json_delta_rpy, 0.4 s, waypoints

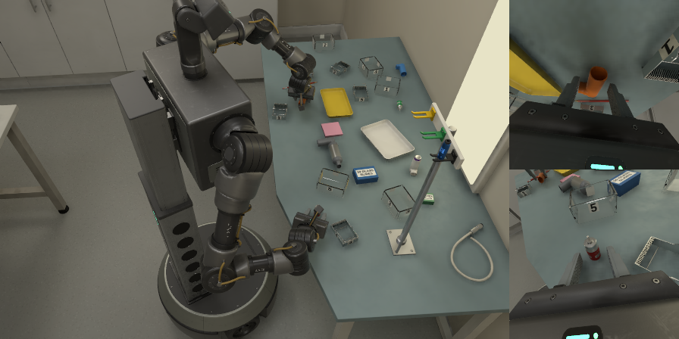R 332 -245 24, 67 55 -50, 64 -77 0, 46. L 626 310 28, 36 38 -85, -72 69 0, 52. Base. Camera -223 -899 1255, 29 58 -76, 88 -47 -3

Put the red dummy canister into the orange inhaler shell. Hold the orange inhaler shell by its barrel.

{"right": {"position": {"x": 8.3, "y": 6.2, "z": -6.2}, "rotation": {"roll": -0.1, "pitch": 0.1, "yaw": -0.1}}, "left": {"position": {"x": 2.9, "y": 4.0, "z": -9.7}, "rotation": {"roll": -0.1, "pitch": -0.1, "yaw": -0.1}}, "base": {"forward": 0.2, "left": 0.0, "turn_left": 0.0}}
